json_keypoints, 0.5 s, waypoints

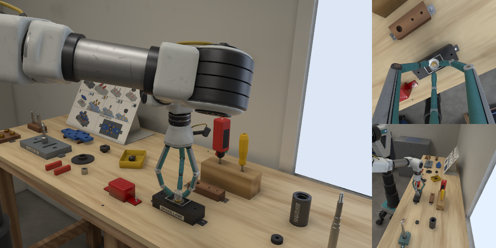R 472 -158 68, 0 0 -100, -73 -68 0, 32, tips 0 -22 199, 19 11 199, -19 11 199. Base. Camera -68 -851 567, 60 74 -32, 78 -62 2
{"arm": {"points": [472.4, -157.7, 188.2, 491.4, -140.2, 68.2, 453.3, -175.6, 68.2], "thumb": [0.0, -22.2, 199.1], "index": [19.4, 11.4, 199.4], "middle": [-19.5, 11.5, 199.2]}, "base": [0.0, 0.0, 0.000]}

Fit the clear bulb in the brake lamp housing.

{"arm": {"points": [471.6, -158.2, 182.1, 488.9, -142.2, 62.1, 454.3, -174.4, 62.1], "thumb": [0.0, -18.2, 199.1], "index": [15.4, 8.4, 199.4], "middle": [-15.4, 9.5, 199.2]}, "base": [0.0, -0.2, 0.000]}
